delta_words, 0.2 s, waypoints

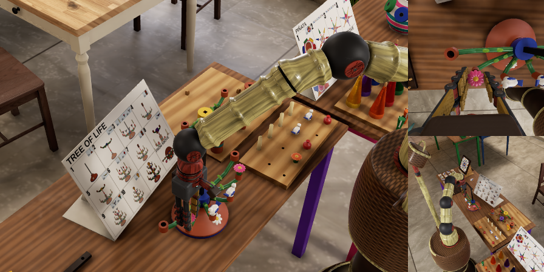R 7 1229 971, 1 100 1, 59 -2 81, 33. Base. Camera 1387, 3 69 72, 100 -4 0

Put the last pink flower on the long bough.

R right 1 down 9 away 1 tipaway 0 close 7 B500500500
